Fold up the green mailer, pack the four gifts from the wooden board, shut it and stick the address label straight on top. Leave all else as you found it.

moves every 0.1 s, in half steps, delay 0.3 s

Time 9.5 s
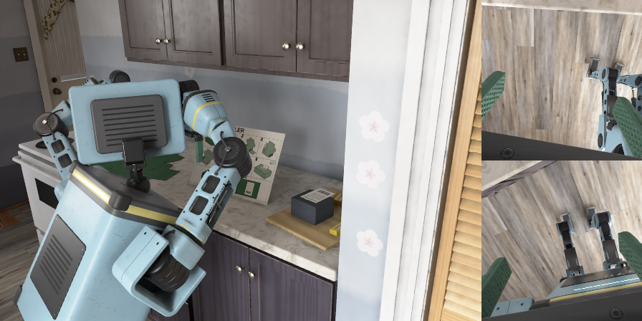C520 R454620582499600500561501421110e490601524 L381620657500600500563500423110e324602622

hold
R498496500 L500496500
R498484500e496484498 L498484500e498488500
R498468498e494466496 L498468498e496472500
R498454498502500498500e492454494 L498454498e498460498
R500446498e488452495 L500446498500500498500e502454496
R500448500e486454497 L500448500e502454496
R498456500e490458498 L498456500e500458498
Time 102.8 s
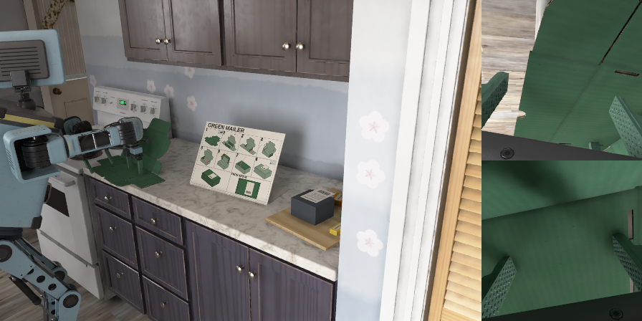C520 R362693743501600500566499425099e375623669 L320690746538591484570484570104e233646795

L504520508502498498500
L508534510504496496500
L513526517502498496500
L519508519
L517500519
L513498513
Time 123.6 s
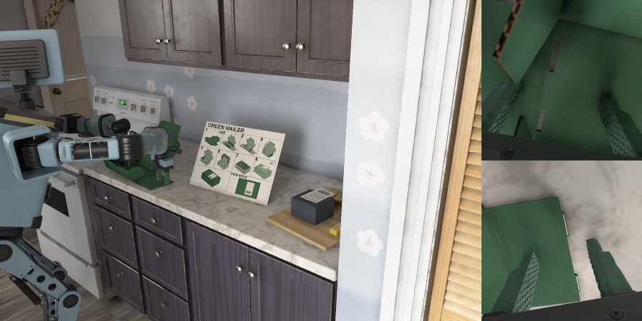C520 R405691695495600505568507427050e395621618 L347694757500600502566501425080e275641785

R496506506
R494506508498498500500
R496508506
R500508504
R498508506
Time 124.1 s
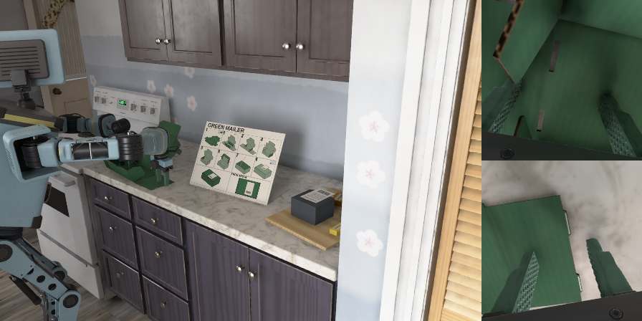C520 R404692695495600505568507427050e395621619 L347694757500600502566501425080e275641785

R496506510
R493508514
R491508514
R491508512
R493508512
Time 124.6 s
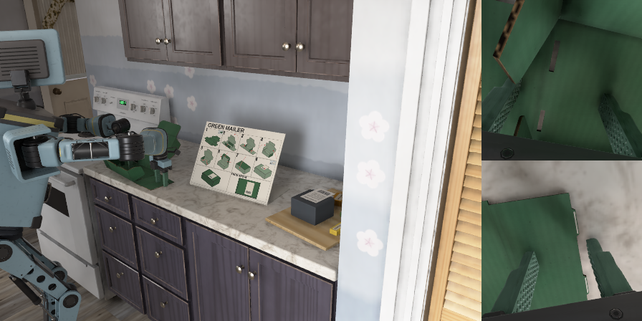C520 R403693697495600505568507427050e394622620 L347694757500600502566501425080e275641785

R494508510
hold
hold
R498496506502500502500
R494490510
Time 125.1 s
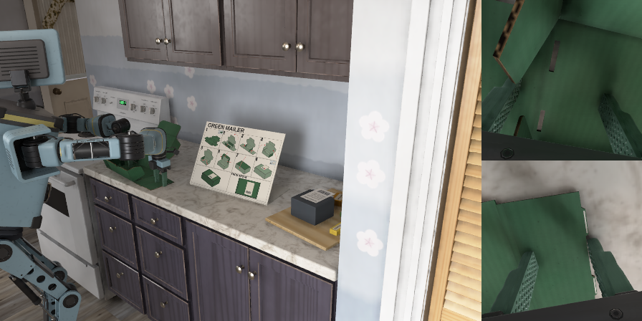C520 R402694698496600504568505427052e394622622 L347694757500600502566501425080e275641785

R491482512
R489476514
R485472517
R481470521
R475470527
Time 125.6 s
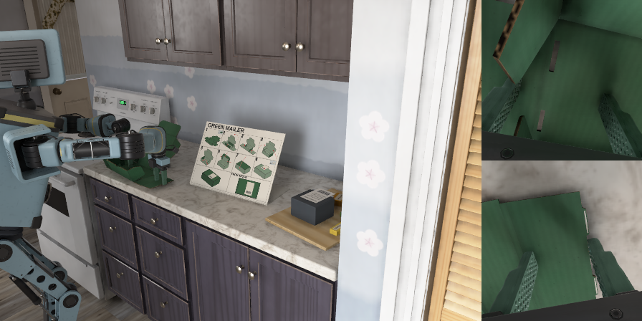C520 R401691698497600504568505427053e394621622 L347694757500600502566501425080e275641785

R469472533
R462476540504498504506
R456484544504498506500
R452496550
R452508548
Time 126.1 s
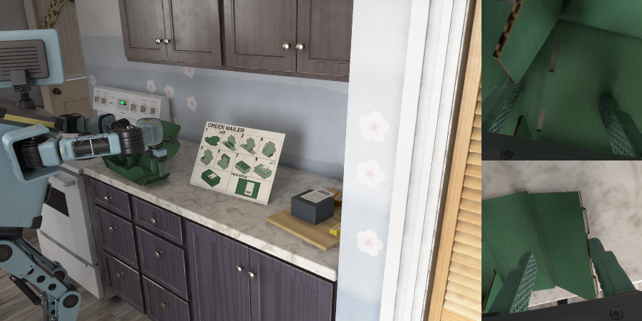C520 R398681702498600503568504426053e394617625 L347694757500600502566501425080e275641785

R469518531
R488522509
R498520500
hold
R500518496
